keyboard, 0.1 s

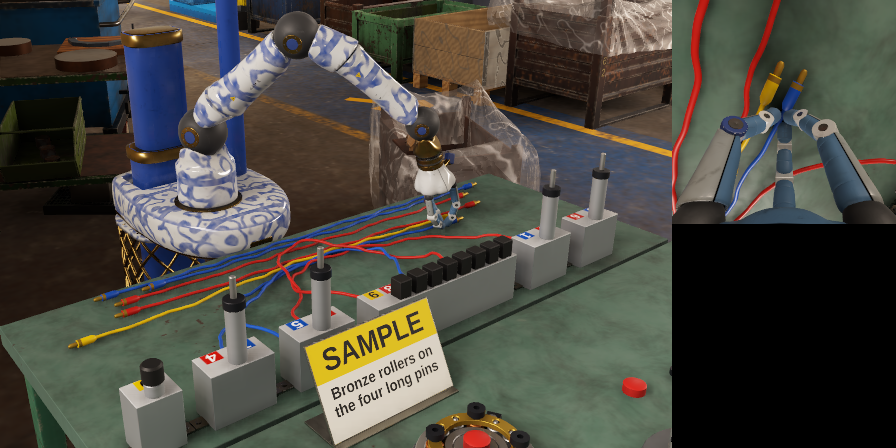R 240 748 1704, 23 96 13, 48 0 -88, 5, tips 0 -13 148, 7 4 149, -9 6 146. Base. Camera 764, 0 40 91, 100 1 0

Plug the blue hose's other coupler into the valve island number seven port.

> r8 s1 z43 thumb 0 12 -15 index -12 -7 -24 middle 11 -7 -22
